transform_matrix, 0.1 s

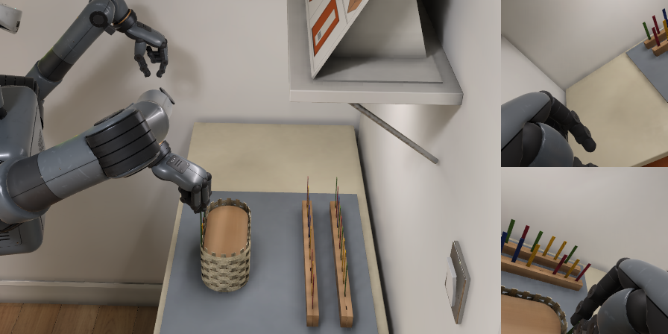R 443 -61 213, 16 1 -99, 81 -58 12, 0, tips 16 43 123, 24 52 125, 6 45 64, -14 43 56. L 384 469 281, 0 0 -100, -100 0 0, 5, tips 17 -32 124, 25 -61 125, 6 -44 75, -13 -40 67. Base. Camera 332 -1339 1134, 14 83 -54, 99 -17 0
right matrix: 0.571 0.806 0.156 0.443 0.816 -0.579 0.008 -0.061 0.096 0.123 -0.988 0.213; gripper: 0.000; thumb: 0.016 0.043 0.123; index: 0.024 0.052 0.125; middle: 0.006 0.045 0.064; ring: -0.014 0.043 0.056
left matrix: 0.000 -1.000 0.000 0.384 -1.000 0.000 0.000 0.469 0.000 0.000 -1.000 0.281; gripper: 0.005; thumb: 0.017 -0.032 0.124; index: 0.025 -0.061 0.125; middle: 0.006 -0.044 0.075; ring: -0.013 -0.040 0.067
base: 0.000 0.000 0.000

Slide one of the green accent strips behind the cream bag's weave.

right matrix: 0.571 0.806 0.156 0.444 0.815 -0.579 0.008 -0.061 0.097 0.123 -0.988 0.213; thumb: 0.022 0.054 0.119; index: 0.023 0.040 0.120; ring: -0.013 0.043 0.056
left gripper: 0.004; index: 0.025 -0.062 0.125; ring: -0.013 -0.040 0.066
